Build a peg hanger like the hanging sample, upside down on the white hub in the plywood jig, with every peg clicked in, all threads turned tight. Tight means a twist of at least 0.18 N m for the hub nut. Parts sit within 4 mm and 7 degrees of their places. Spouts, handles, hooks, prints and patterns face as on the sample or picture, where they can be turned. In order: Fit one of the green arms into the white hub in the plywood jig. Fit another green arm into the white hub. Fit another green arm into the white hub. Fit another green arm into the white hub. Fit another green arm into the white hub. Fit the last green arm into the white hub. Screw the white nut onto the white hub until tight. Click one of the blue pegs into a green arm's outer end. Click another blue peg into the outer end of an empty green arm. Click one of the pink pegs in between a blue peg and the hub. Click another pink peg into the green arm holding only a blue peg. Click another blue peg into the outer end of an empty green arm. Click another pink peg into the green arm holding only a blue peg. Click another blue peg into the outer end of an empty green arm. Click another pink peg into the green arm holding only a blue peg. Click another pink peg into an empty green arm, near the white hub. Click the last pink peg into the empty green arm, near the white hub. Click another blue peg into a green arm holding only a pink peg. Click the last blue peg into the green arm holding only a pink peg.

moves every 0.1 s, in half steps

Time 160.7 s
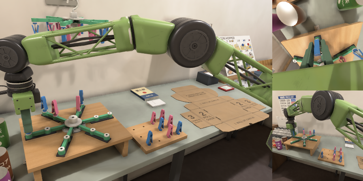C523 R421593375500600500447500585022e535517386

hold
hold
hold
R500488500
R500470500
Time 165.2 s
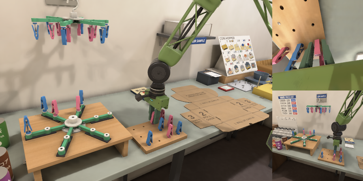C523 R526617433500600500447500585025e586455421

hold
R500500500
hold
hold
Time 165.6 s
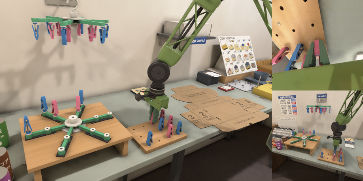C523 R526617433500600500447500585012e586455421

hold
hold
hold
R500486500
R498468499
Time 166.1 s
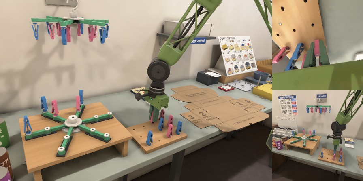C523 R526615433500600500447500585012e587455421

R485450490
R466442478
R436438460
R413440444
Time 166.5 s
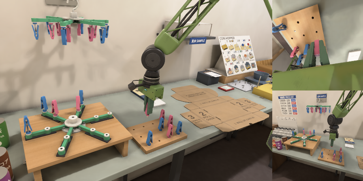C523 R516602427500600500447500585012e591451417

R395446433
R390448431
R390450431500500500500
R388454430
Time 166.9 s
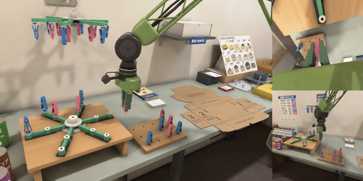C523 R492590412501600500447500585012e584456408

R385460433
R381466436
R379472437
R376474438499498502500
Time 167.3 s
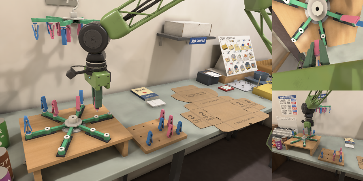C523 R467583398501600500447500585012e572466400

R376478438
R375484440
R380494444
R390506452
